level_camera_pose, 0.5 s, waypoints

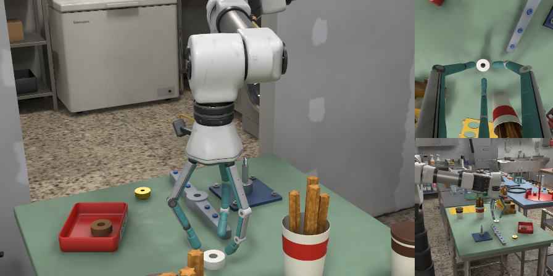R 7 477 796, 0 100 0, 98 0 21, 47, tips 0 -30 200, 26 15 200, -26 15 200. Base. Camera 522, 0 36 93, 100 1 0
R502619449500600500598500521047t500500500i500500500m500500500 B500500500

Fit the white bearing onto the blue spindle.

R501627449500600499598500521046
